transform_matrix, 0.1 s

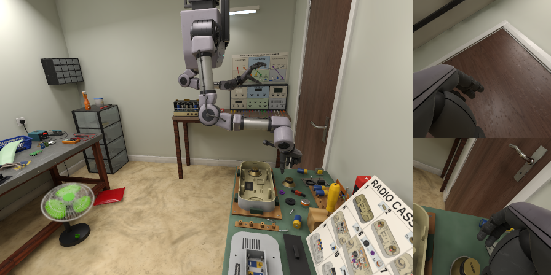R 417 -257 94, -1 7 -100, 54 84 6, 55, tips 15 12 125, 24 82 125, 5 82 126, -11 40 66, -27 38 59. L 311 270 487, 98 -14 -16, -17 -4 -98, 96, tips 15 12 123, 26 -105 124, 5 -106 125, -16 -106 122, -40 -102 103. Base. Camera 234 -1179 590, -20 91 -35, 98 19 -4
right matrix: -0.841 0.541 -0.006 0.417 0.539 0.839 0.070 -0.257 0.043 0.055 -0.998 0.094; gripper: 0.055; thumb: 0.015 0.012 0.125; index: 0.024 0.082 0.125; middle: 0.005 0.082 0.126; ring: -0.011 0.040 0.066; little: -0.027 0.038 0.059
left matrix: -0.129 -0.172 0.977 0.311 -0.989 -0.045 -0.139 0.270 0.068 -0.984 -0.164 0.487; gripper: 0.096; thumb: 0.015 0.012 0.123; index: 0.026 -0.105 0.124; middle: 0.005 -0.106 0.125; ring: -0.016 -0.106 0.122; little: -0.040 -0.102 0.103
base: 0.000 0.000 0.000

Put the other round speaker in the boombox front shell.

right matrix: -0.860 0.510 0.019 0.439 0.511 0.859 0.047 -0.267 0.008 0.050 -0.999 0.078; gripper: 0.056; ring: -0.012 0.041 0.065
left matrix: -0.130 -0.172 0.977 0.311 -0.989 -0.044 -0.139 0.270 0.067 -0.984 -0.164 0.487
